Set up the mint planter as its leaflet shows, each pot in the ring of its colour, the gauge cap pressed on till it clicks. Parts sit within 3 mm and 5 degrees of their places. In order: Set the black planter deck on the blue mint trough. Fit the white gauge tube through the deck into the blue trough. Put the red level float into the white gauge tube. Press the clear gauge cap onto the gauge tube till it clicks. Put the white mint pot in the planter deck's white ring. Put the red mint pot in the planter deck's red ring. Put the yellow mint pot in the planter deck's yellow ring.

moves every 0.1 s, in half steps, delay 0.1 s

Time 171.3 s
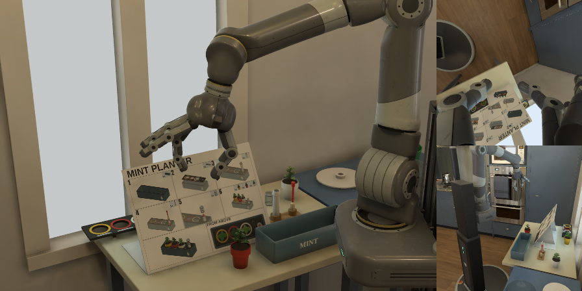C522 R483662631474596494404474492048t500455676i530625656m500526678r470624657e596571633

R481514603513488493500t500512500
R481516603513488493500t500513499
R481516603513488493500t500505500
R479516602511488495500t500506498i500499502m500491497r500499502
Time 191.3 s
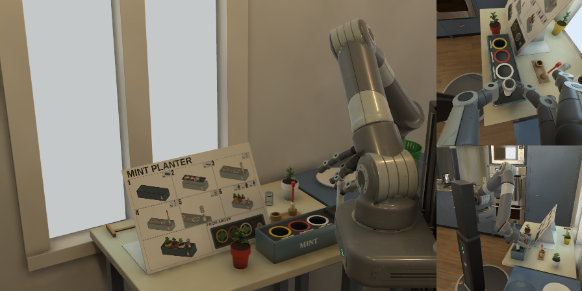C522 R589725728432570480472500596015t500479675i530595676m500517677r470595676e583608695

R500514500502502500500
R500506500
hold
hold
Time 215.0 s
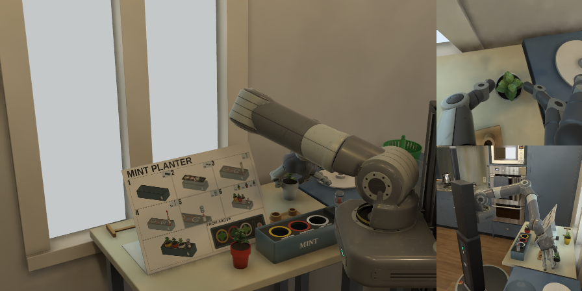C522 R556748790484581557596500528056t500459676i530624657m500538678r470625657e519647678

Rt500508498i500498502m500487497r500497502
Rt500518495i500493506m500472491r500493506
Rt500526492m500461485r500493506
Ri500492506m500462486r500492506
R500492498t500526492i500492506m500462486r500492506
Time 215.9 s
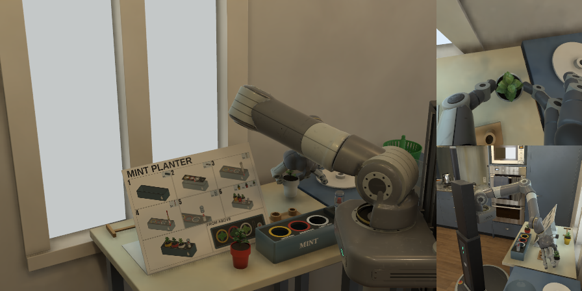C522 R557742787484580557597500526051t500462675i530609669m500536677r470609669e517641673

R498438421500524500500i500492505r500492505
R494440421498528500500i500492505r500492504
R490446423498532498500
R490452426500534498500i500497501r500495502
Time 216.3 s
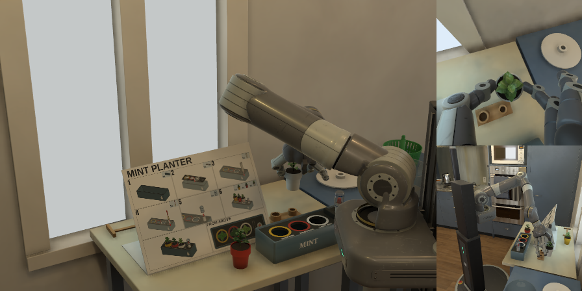C522 R557729770495580559600501508051t500462675i530600674m500536677r470599674e510628652

R487460430500536500500r500496502e480474401
R491468431500536500500
R495476431500536500500i500497501
R502482428500536498500
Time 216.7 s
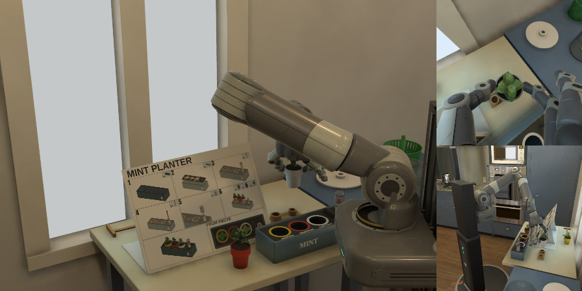C522 R555721756509580559599501484051t500462675i530598675m500536677r470595676e507624636

R510490423500536498500
R519500418500534500500
R529512413498532500500e480556419
R539522414498530498500e484556428
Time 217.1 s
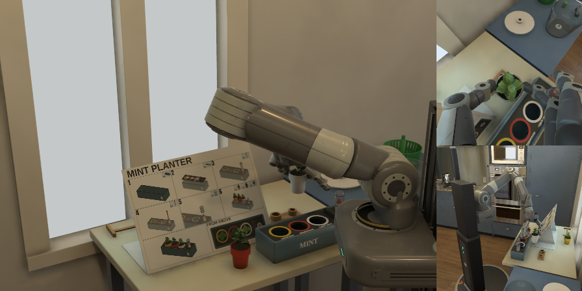C522 R558719736525580554590502456051t500462675i530595676m500536677r470594676e503632611

R543528420500524498500e492540441
R541532432500516500500
R531530453498510500500
R517522474498504498500
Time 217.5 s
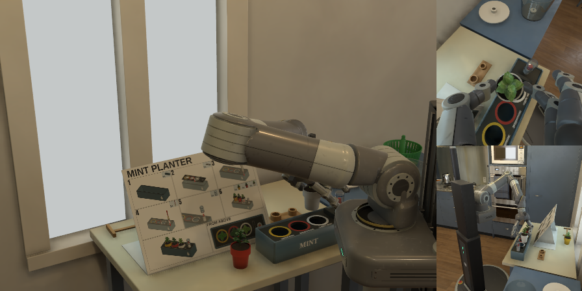C522 R566725721533580550582502443051t500462675i530595676m500536677r470594676e502637602

R507512489
R502504496
hold
hold
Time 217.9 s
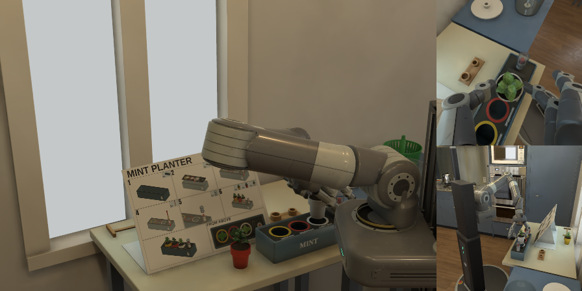C522 R568728717535580549581501442051t500462675i530595676m500536677r470594676e502639601

R500512502
R502526502
R502536502
R500540500
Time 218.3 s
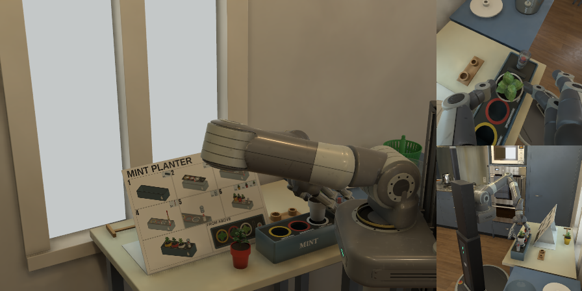C522 R569732718535580549581500442051t500462675i530595676m500536677r470594676e500642603

R500540500
R500538500
R500530500
R500520500
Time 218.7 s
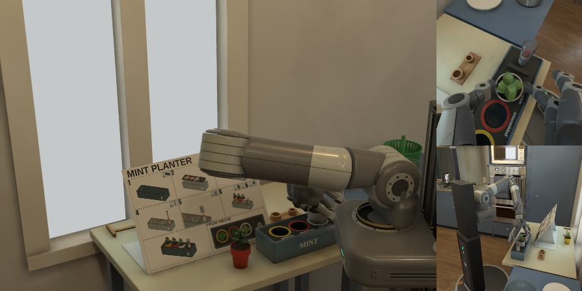C522 R569741718535580549581500442051t500462675i530595676m500536677r470594676e499648605

R500510498
hold
hold
Rt500519495m500471491
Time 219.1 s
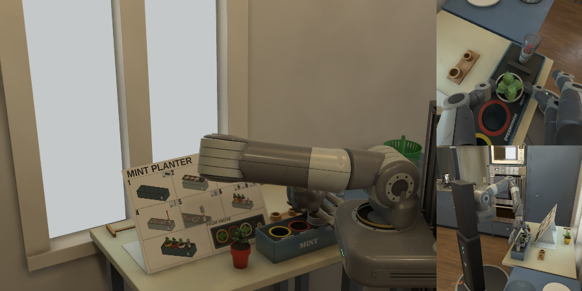C522 R569742718535580549581501442051t500462675i530595676m500536677r470594676e498649605

R500500500498498500500t500507499m500490498
Rt500499500m500501500
Rt500498500m500502500
Rt500496500m500502500
hold
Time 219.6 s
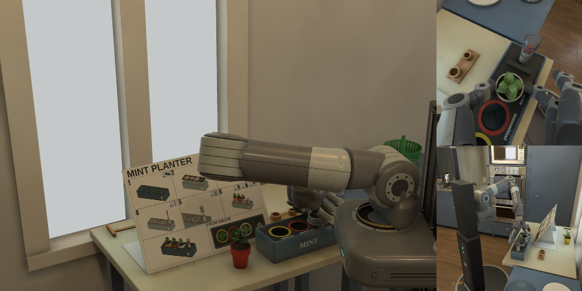C522 R569742717534580549582500442055t500460675i530595676m500539678r470594676e498648606

hold
R500484500t500495500i500504498m500503500r500504498
R500462500t500494500i500513493m500505500r500514493
R500438500t500492500i500519489m500508500r500517491
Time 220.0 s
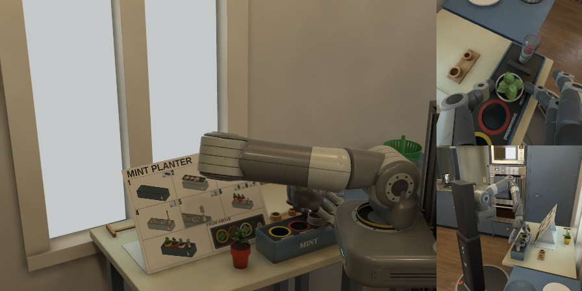C522 R568741718534580549582500442059t500458675i530595676m500540678r470595676e499647605

R494424497i500520488r500519488
R472432481500500500500i500517488r500515490
R445452466i500511491r500513490
R424482458500498500500i500506494r500509493
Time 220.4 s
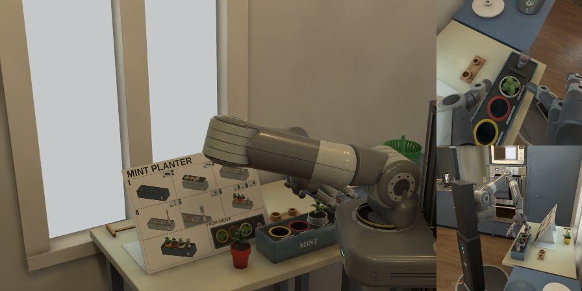C522 R564725715533581549582501443073t500451675i530619662m500547678r470617663e504637593

R414506455i500504497
R410518454498496500500
R411520452i500501499r500501499
R411520452498496500500
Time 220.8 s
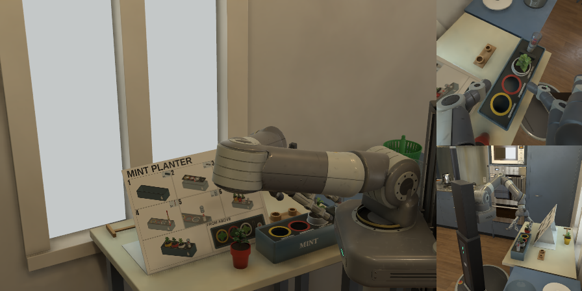C522 R548725706532581549583501444074t500450675i530625657m500547678r470624658e508644578

R411518452498494500500i500501499
R411516450i500503497
R413514446498496502500i500503497
R417514447i500504496r500502498
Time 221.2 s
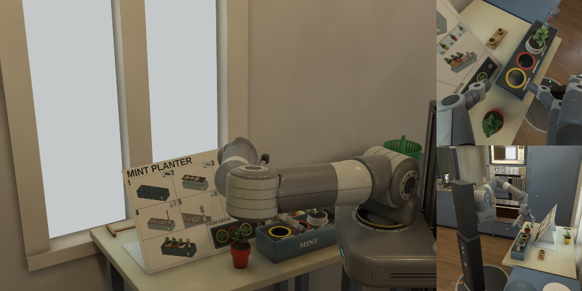C522 R528729695531581550585500447074t500450675i530621660m500547678r470623658e514652564

R425516448498496500500
R444518460i500505496
R465516472
R483510488i500504496
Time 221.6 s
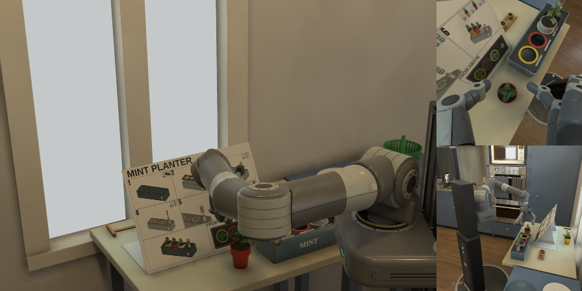C522 R511732684530581550586500449074t500450675i530621660m500547678r470623659e519658557

Ri500501498
Ri500501499
hold
R502502500
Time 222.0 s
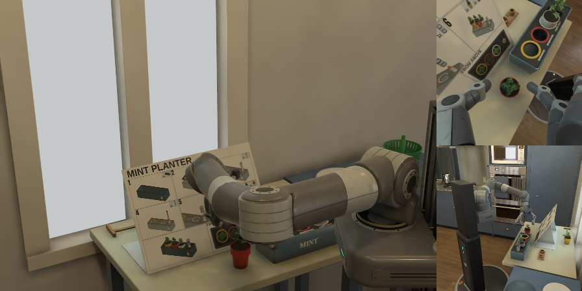C522 R509734682530582550586500449074t500450675i530625657m500547678r470623659e519658556

R502514500
R504530500500500502500
R504546500
R502554500t500504500m500496500r500502498
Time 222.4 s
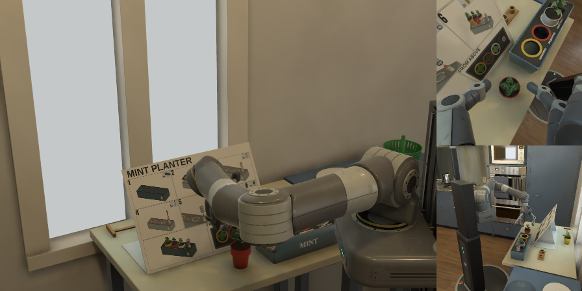C522 R510737682529582549586500449074t500450675i530625656m500547678r470623659e519660556

R500550500t500505500m500495500
R500536500
R500518500t500505500m500495500
Rt500505500m500495500
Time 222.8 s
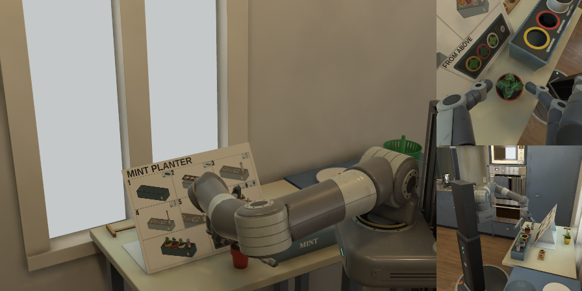C522 R510748683529582550586500449066t500454675i530625657m500543678r470622659e518667557

Rm500495500
R500500500t500504500m500495500
Rt500504500m500495500
Rt500504500m500495500
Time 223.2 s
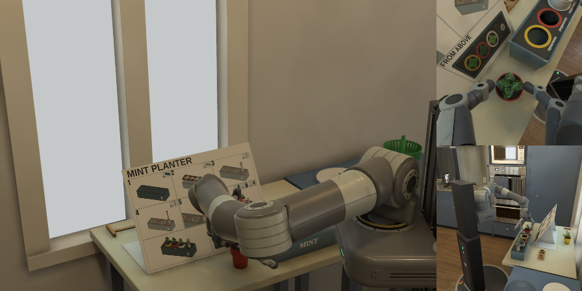C522 R510748683529582549586500449058t500458675i530625656m500539678r470622659e518667557

Rt500500501m500499500
Rt500510498i500496504m500484496r500500499
Rt500519496i500493506m500470491r500497503
Rt500526492i500493506m500462486r500493505
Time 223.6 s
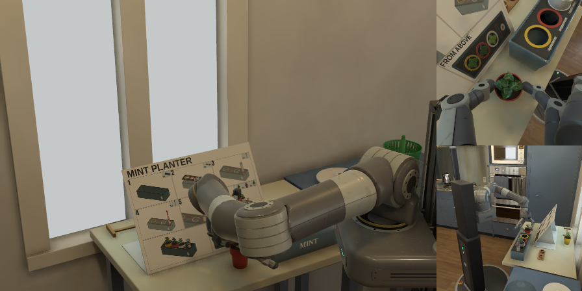C522 R510748683529582549586500449052t500460676i530624658m500535678r470620661e518667557

Rt500525493i500492506m500464487r500493505
R500496500t500527492i500492506m500463486r500492506
R500478500i500492506r500492505
R504458502i500492505r500492505
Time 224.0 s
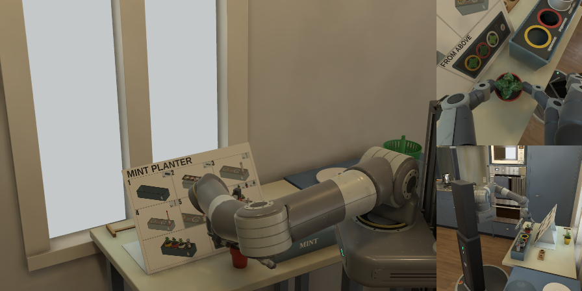C522 R510747683529582549586500449050t500461675i530614666m500535677r470612667e518667557

R511434509i500492505r500494504
R524416517i500492505r500492504
R545420531500504500500i500492505
R564436541i500492504r500496502
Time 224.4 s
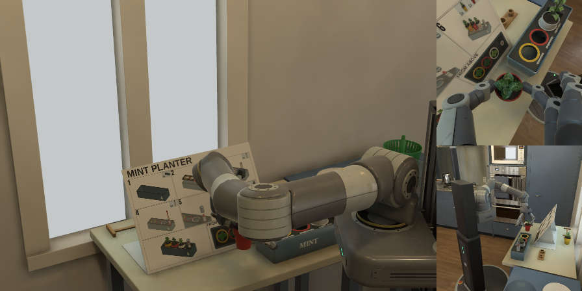C522 R514732685529582549586501449050t500461675i530605672m500535677r470603673e518657557

R577456549500504498500i500495502r500495502
R585474551502504498500
R589490550502504500500i500496501
R591502550502504500500i500496502r500497501
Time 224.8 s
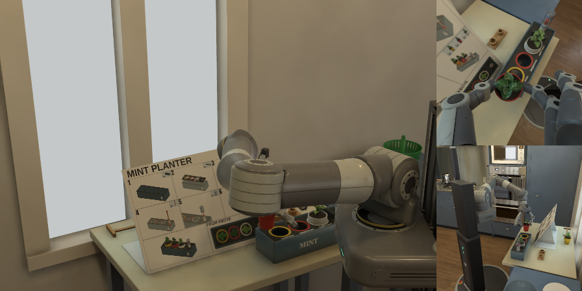C522 R532724696530582548584500446050t500461675i530598675m500535677r470597675e515648564

R589512550
R579516549
R558516538500502500500
R538512524
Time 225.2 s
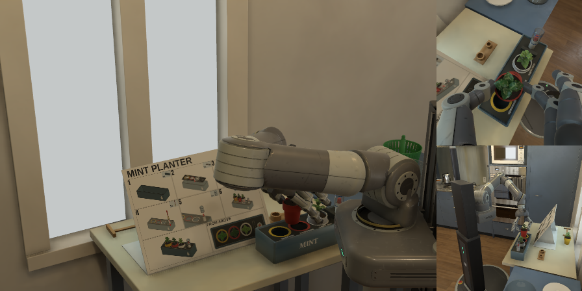C522 R550726707531582548583501445050t500461675i530595676m500535677r470595676e508641580

R517506510
R504500502
hold
hold
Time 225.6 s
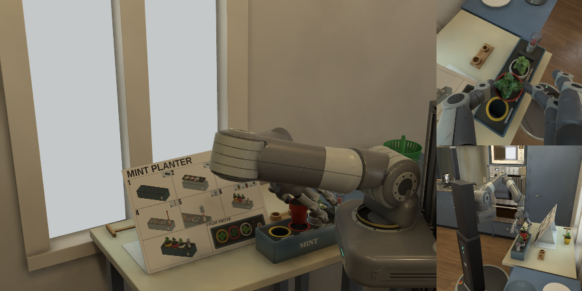C522 R554727709531582548583501444050t500461675i530594677m500535677r470595676e506639586

hold
R500502500
R502512500
R502524500
R502536498
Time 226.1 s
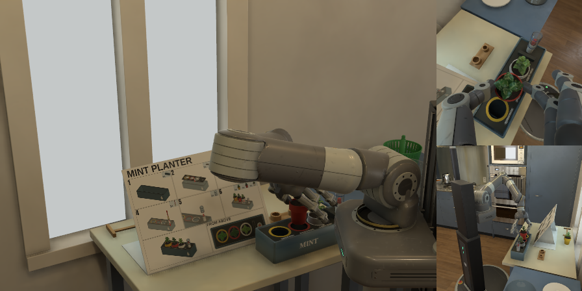C522 R554729709531582548583501444050t500461675i530594677m500535677r470595676e505640586

R500542498
R500542500
R500538500
R500528500
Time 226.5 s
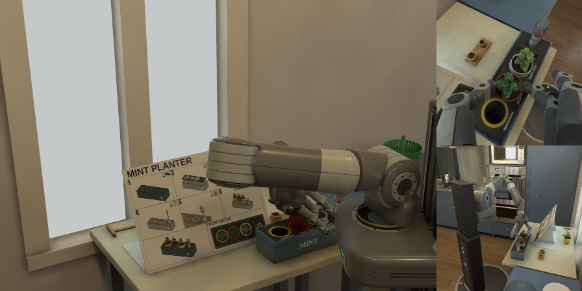C522 R554739709531582548583501444050t500461675i530594677m500535677r470595676e503646589

R500518498
R500510498
R500502500
hold
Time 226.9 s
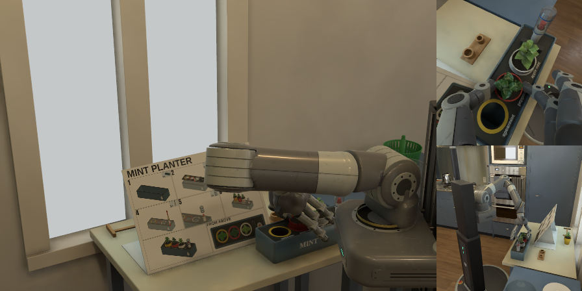C522 R554742709531582548583501444050t500461675i530594677m500535677r470595676e502648590

hold
R500500500500498500500t500520495m500471491
Rt500507499m500490498
Rt500499500m500501500
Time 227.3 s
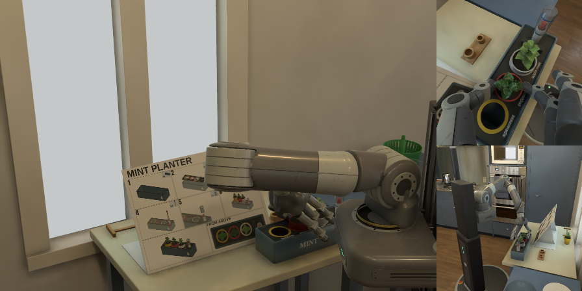C522 R554742709531582548584501445051t500461675i530594677m500535677r470595676e502647590

Rt500498500m500502500
Rt500497500m500502500
Rt500497500m500502500
R500496500t500496500i500502499m500504500r500502499
R500480500t500496500i500516492m500505500r500514493
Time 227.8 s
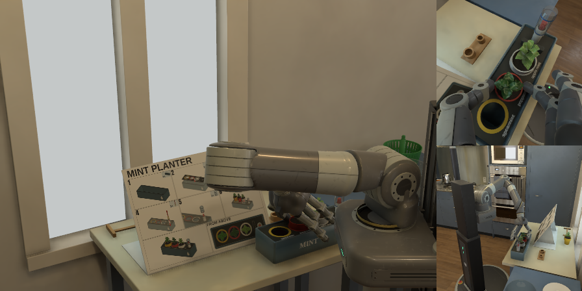C522 R554742709531582548584501445058t500458676i530594677m500538678r470595676e502647590

R500460500i500523487m500505500r500520489
R500434500t500494500i500522486m500507500
R496416504500498500500i500515489r500516489
R485406512498494502500i500509492r500512491
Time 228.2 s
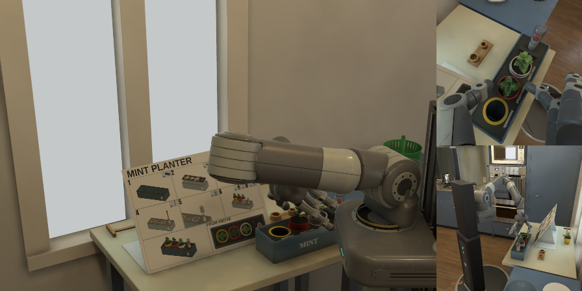C522 R554731709530582548584501446068t500453676i530617664m500545678r470613666e504641588

R474404521496490502500i500508493r500509492
R460408534494488501500i500505496r500505496
R447416543492486503500i500505496
R439426548492482503500i500502498
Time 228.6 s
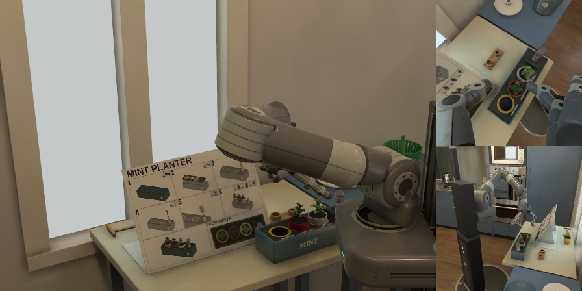C522 R545708716524585547589500454074t500450676i530624658m500547678r470625657e510625589

R434434553489480505500
R428440555487478505500i500501499
R425446558487474505500i500503497
R423452558487470505500i500503497r500501499
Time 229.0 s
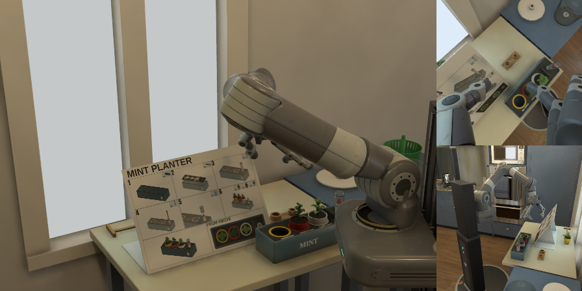C522 R531696726515589543595499468074t500450676i530622659m500547678r470624658e513616598

R421458558485468504500
R421464560485466504500i500503497
R417470561487466505500
R415478561490466503500r500502498
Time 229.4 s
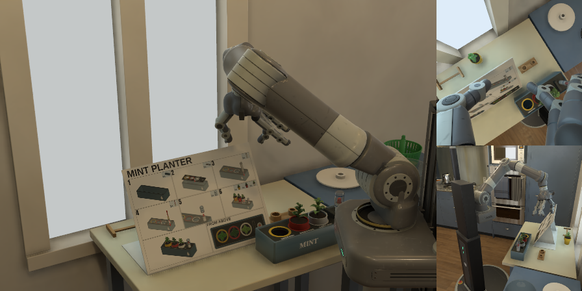C522 R511686741502594533600499495074t500450676i530622659m500547678r470623658e518605621

R413488561490466501500
R413504561490468501500
R415520561492470501500
R420542556494472501500
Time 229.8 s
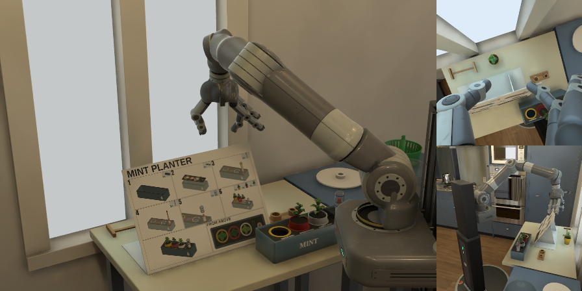C522 R494685753497596526599499517074t500450676i530622659m500547678r470623659e518608636

R429564547496474502500
R442582538500478504500
R455594529502482504500
R468602521502484502500e483556530
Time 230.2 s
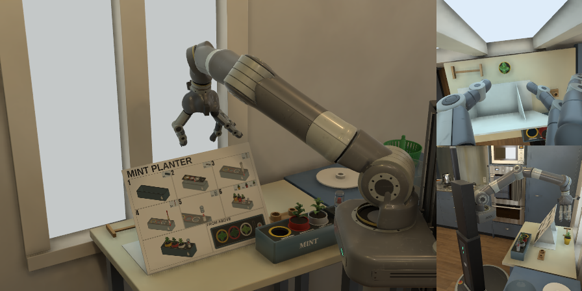C522 R478702764492597522593499536074t500450676i530622659m500547678r470623659e515622655

R476608514502486502500e481556524
R483608508502490502500
R489602507502494502500
R494582503
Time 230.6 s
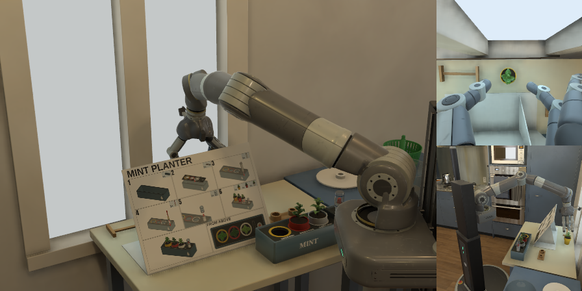C522 R474722766490597522590499544074t500450676i530622659m500547678r470623659e512631660

R498558500
R500530498
hold
hold
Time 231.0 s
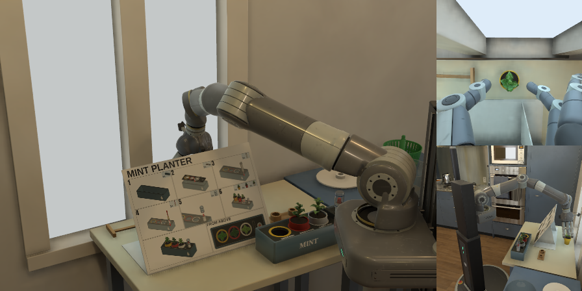C522 R474733767489597522590500544074t500450676i530622659m500547678r470623659e511638662

hold
hold
R502516500
R502532500
R502550500
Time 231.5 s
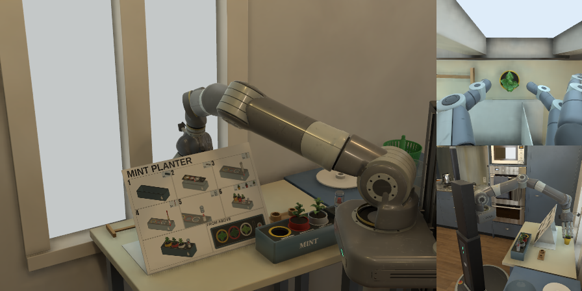C522 R474734767489597522590500544074t500450676i530622659m500547678r470623659e511638662

R502558500t500504500i500503498m500496500r500502498
R502550500t500505500m500495500
R500536498
R498518500t500505500m500495500
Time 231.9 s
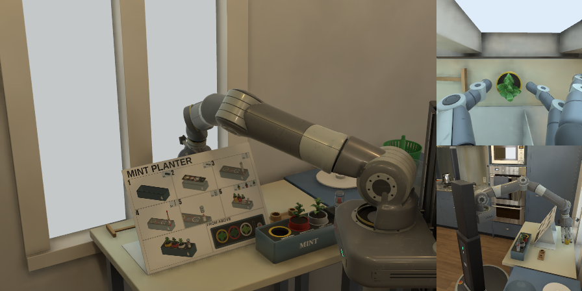C522 R474745767490597522590500544069t500452676i530623658m500545678r470622659e510644664

R500506500t500505500m500495500
Rt500505500m500495500
Rt500505500m500495500
Rt500505500m500495500
